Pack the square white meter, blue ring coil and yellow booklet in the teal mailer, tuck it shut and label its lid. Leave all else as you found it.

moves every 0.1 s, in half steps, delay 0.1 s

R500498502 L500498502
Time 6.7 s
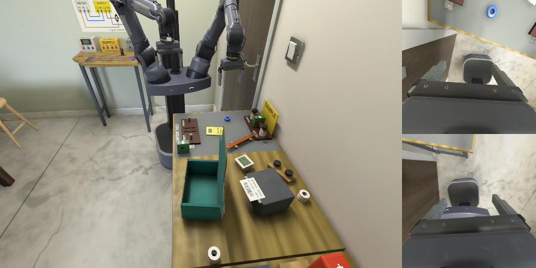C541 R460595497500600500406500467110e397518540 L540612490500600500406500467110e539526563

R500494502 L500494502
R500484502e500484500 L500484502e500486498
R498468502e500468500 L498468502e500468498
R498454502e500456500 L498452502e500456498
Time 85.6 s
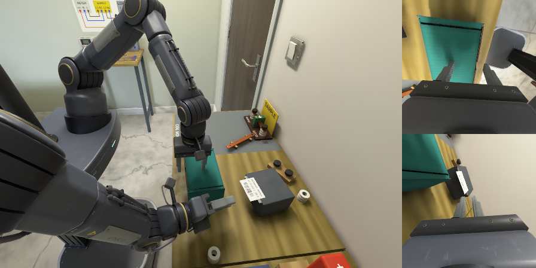C541 R524620320589520541528405486016e453534277 L493627353495600500401495484069e460522405

R528504509472488491500
R520502507480490493500
R510500502488496495500
R504500502494498498500
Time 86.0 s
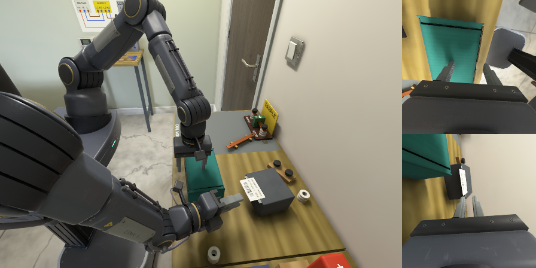C541 R529621322587522544522403504016e455534282 L493627353495600500401495484069e460521405

hold
hold
hold
R502504504500500496500 L498504504
R506510504502500490500 L498496504
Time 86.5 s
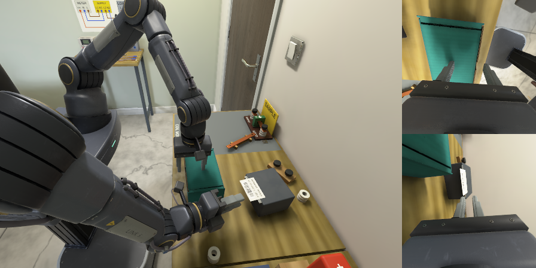C541 R529621322587522544522403506016e455534282 L493627353495600500401495484069e460521405

R514520509505500484500 L501482512
R518524511507500478500 L505468524500500500460
R521522515507500476500 L510458544500498496460
R523518515505500478500 L513460563500498492460
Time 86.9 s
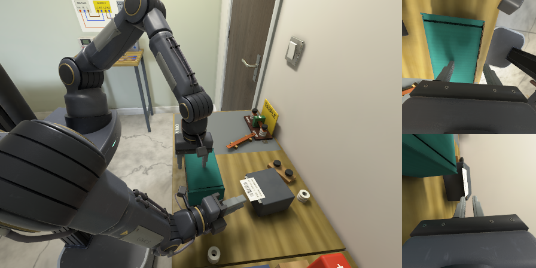C541 R532625323589512545512401503016e459544282 L494624355494600500401494484070e459520408

R525510515503500486500 L519464577500498490500
R525504515502500492500 L521470579500500490500
R523498515 L515478563502500492500
R519500513500502498500 L508486540502500494500
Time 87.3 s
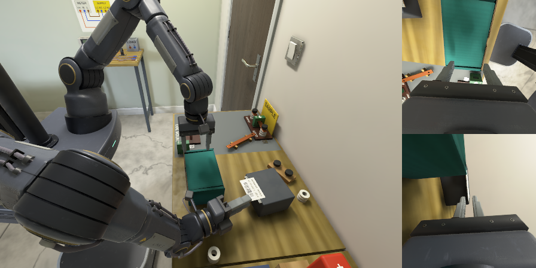C541 R538627326589501545501400500016e463554283 L498617369500600500401500483070e454513418

R514498509 L503492518
R508500504 L502496506500500498460
R504498502 L498500500500500500464
hold
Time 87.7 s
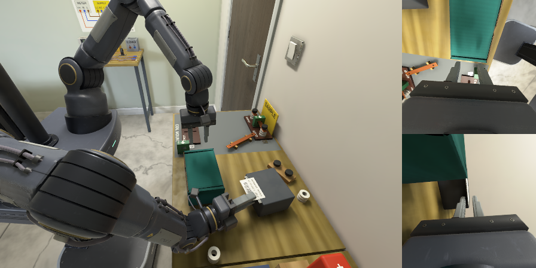C541 R541628328590500544500400500016e464555285 L499615375503600501401503483034e452511421

hold
R498498500500500500484
hold
L498498502
hold
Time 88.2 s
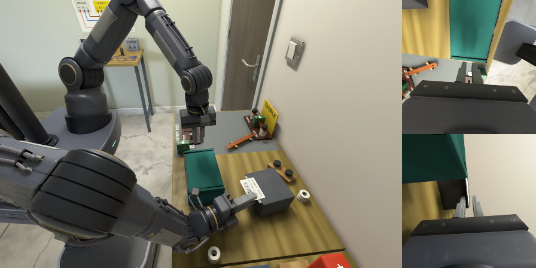C541 R541628328590500544500400500016e464555285 L499615375503600501401503483012e452511420

hold
R498496502
hold
R498498502496500498500
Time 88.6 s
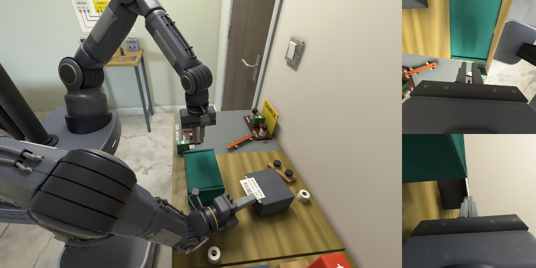C541 R541628328590500544500400500000e464555285 L499615375503600501401503483012e452511421

R498498502490500498500
R498496502484500495500e500492504
R498494502478500493500
R498494502474500493500
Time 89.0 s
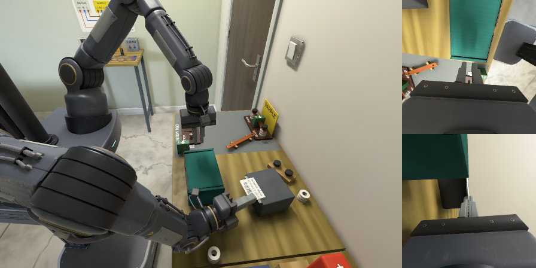C541 R541627328590501544498400506000e464554286 L499615375503600501401503483012e452511421

R498494502470500493500
R498494504468500493500
R498494504470498491500
R498492504470498491500
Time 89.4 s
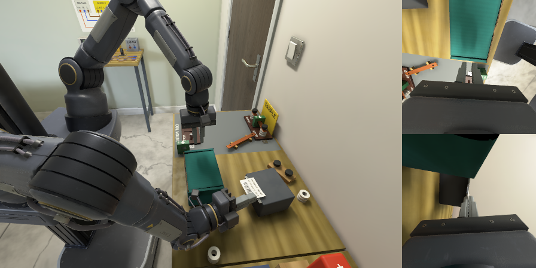C541 R541627328590505543493404526000e464550289 L499615375503600501401503483012e452511421

R496494504470500491500
R496494504470500493500
R498494504470500493500
R498492504470498493500
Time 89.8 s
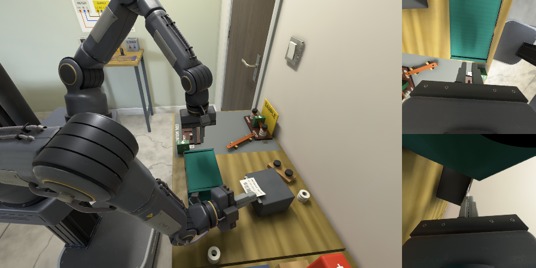C541 R541626328590509542487412546000e464546293 L499615375503600501401503483012e452511421

R498492504472498493500
R498492504478500493500
R498492502484500495500
R498490500
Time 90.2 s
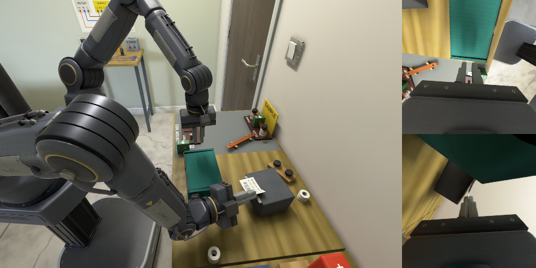C541 R541624329591512540483423562000e464543298 L499615375503600501401503483012e452511421

hold
hold
hold
R498486502
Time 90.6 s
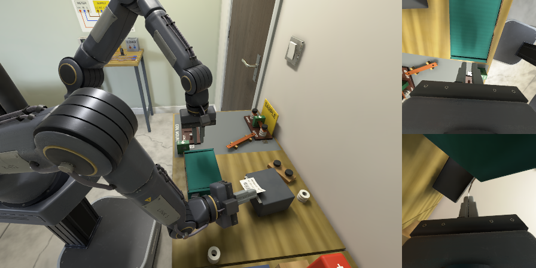C541 R541623329591513540482425564000e464541298 L499615375503600501401503483012e452511421

R498474502
R496458500
R490448502
R471448511500502500500e476452497
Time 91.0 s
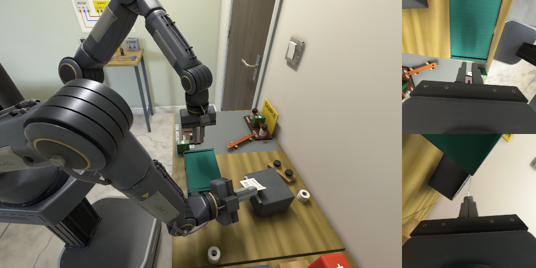C541 R541619329591513540482425564000e462537298 L499615375503600501401503483012e452511421

R451458520500504500500
R425472529500506500500
R406484536500508498500
R396490539500508498500
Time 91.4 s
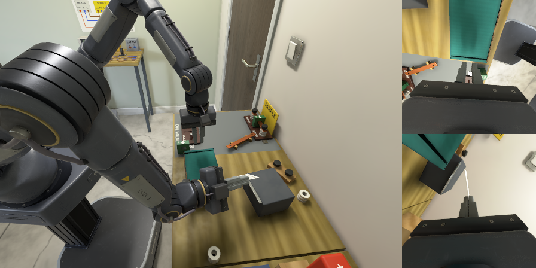C541 R532610333592513538484425565000e457528299 L499615375503600501401503483012e452511421

R396492539500508500500
R400494542500508500500
R412500544500508500500e513512533
R436512547
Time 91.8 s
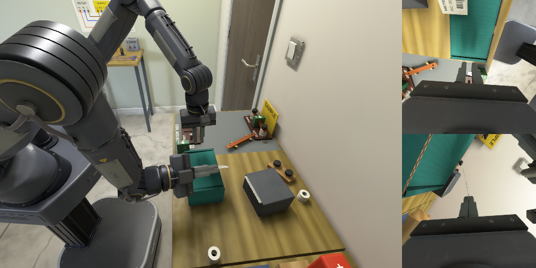C541 R511609341594513532488425566000e457525305 L499615375503600501401503483012e452511421

R458524548498502498500
R478532539492500498500
R491534528486500497500
R497530512480500495500
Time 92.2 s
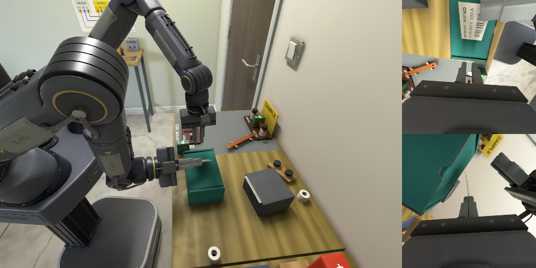C541 R501613350595513530489427568000e461531313 L499615375503600501401503483012e452511420

R498526500472500495500e504514548 L498500498
R498522496466500494500e497502562 L500502492
R498516496466500494500e491498570 L501508482
R498514496472500495500e491502562 L506516466
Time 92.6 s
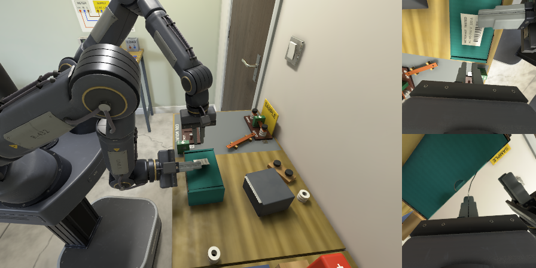C541 R501619351595515527487441580000e462535323 L499615374503600501401503483012e453512420

R498514496478500497500e492504548 L508524454
R498512496e494506536 L508528448
R498506498494502500500e495504530 L506530452
L504530464500502498500
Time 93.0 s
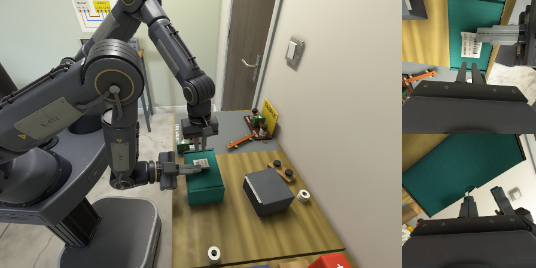C541 R501622350595517525485455588000e461535334 L501620366503600501401503483012e456516413

L503530476
L501526486
L500522494
L498514498
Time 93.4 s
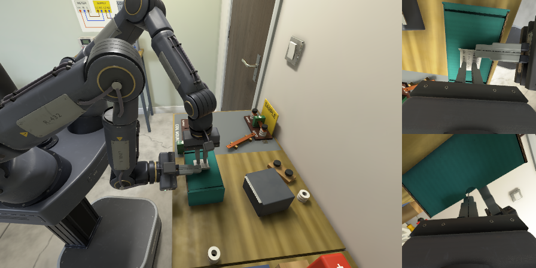C541 R501622350596517524486456589000e461536336 L502626360503600501401504484012e460520408

R498500500500498500510 L498512500
R500500500
hold
hold
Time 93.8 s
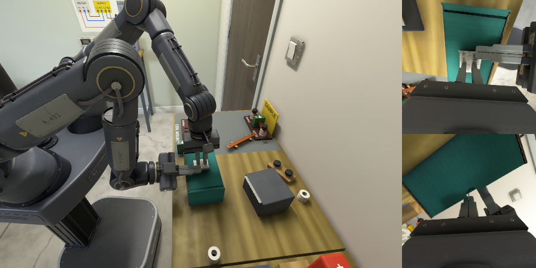C541 R501623350595518525485456589006e461536336 L502627360504600500401504484012e460521408

L498510500500500502500
hold
hold
hold
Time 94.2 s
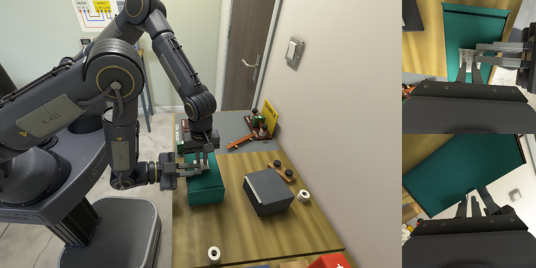C541 R501622350595518525485456589010e461536336 L502627360503600500401503484012e460521408

R498498500
hold
hold
hold
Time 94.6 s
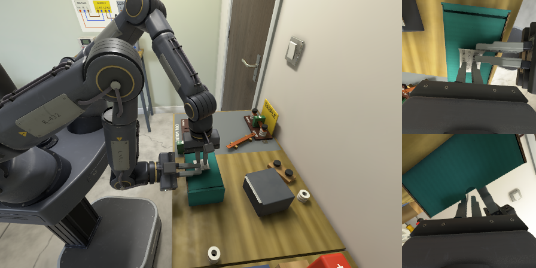C541 R501622350595518524485456589010e461536336 L502627360504600500401503484012e460521408

R498500498
hold
hold
hold
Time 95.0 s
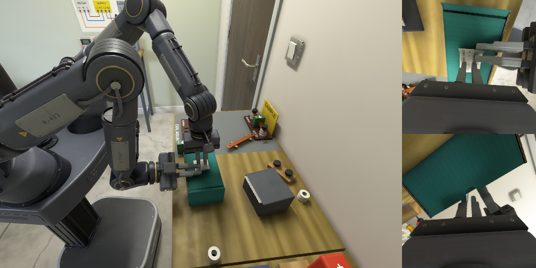C541 R501622350595518524485456589010e461536336 L502627360503600500401503484012e460521408

R492498498
R486494495e493500518
R474492493e488498536
R464488490e484500543
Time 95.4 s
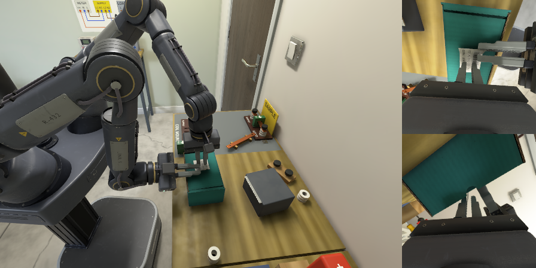C541 R500622349595517524485456589010e460536337 L502627360503600500401503484012e460521408

R463484480e484500537 L498504500
R465482468500502498540 L498496500
R474476455500502498540 L498490490
R480468445500500500540 L501486480
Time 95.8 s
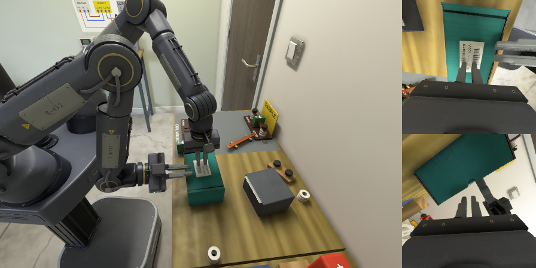C541 R493619346595517524485456589010e458535344 L502627360503600500401503484012e460521408

R487460443500500500540 L499494476
R492456446500500500540 L501508480
R496456452500500500527 L498516490
R496458454 L500514498
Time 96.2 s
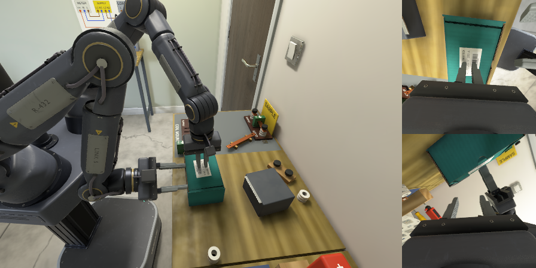C541 R490612335595517524486456589057e457529338 L502626356503600500401503484012e461522405

R498468466
R499478476 L498504500
R501490488 L500496498
R498496496 L500488494
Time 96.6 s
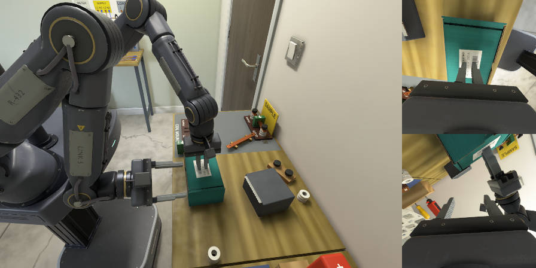C541 R490605327595518524486456589070e454522332 L503627355503600501401503484012e461523404

L501486480
L501490470
L501504472
L501514482
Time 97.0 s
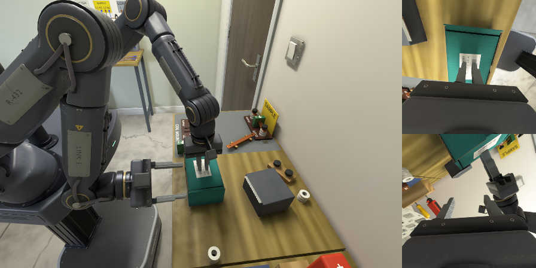C541 R490605326595518524486456589070e453522332 L503625352503600500401503484012e461523402

L500516492
L498510498
L498506500
L498500502
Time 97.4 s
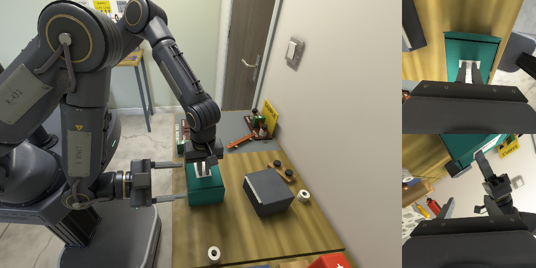C541 R490605326595517524486456589070e453522332 L504627349503600500401503484012e462525400

L498486502
L498470502500500500540
L496454510500500500540
L493446524500500500540
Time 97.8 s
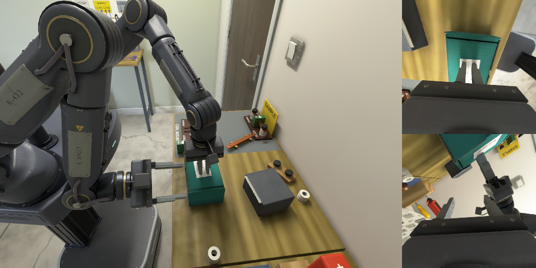C541 R490605326595518524486456589070e453522332 L504625349503600501401503484012e461523401

L490436548500500500540
L487432567500500500540
L486430581500500500534
L484432581
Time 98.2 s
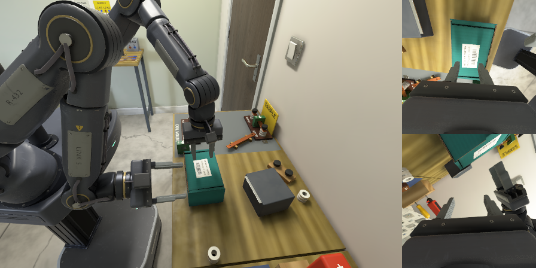C541 R490605326595517524486456589070e453522332 L502612358503600501401503484051e456515409

L487444565
L490458548
L495478524
hold
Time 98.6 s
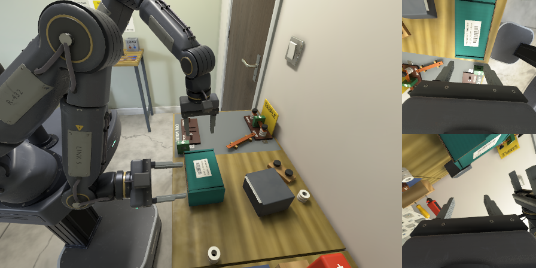C541 R490605326595517524486456589070e453522332 L500601372503600500401503484070e448507421

hold
hold
hold
hold
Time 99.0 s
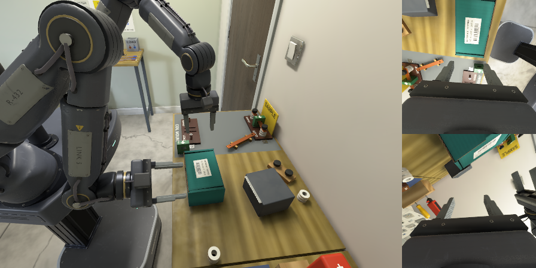C541 R490605326595518524486456589070e453522332 L500600373503600501401503484070e447507421

hold
hold
hold
hold
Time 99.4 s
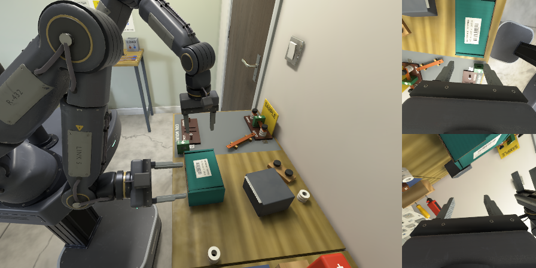C541 R490605326595518524486456589070e453522332 L500600373503600501401503484070e447507421

hold
hold
hold
hold
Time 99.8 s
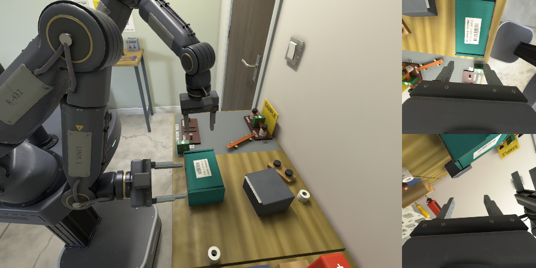C541 R490605326595518524486456589070e453522332 L500600373503600501401503484070e447507421

done
